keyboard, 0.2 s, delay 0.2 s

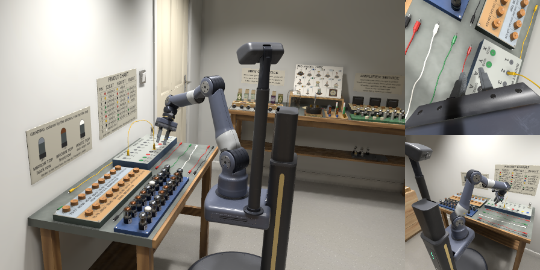R -201 642 1946, -24 88 -41, -84 -40 -37, 30. Base. Camera 767, 1 29 96, 100 -3 0

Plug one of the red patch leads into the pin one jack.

> a1 f5 s15 k4 e5 l4
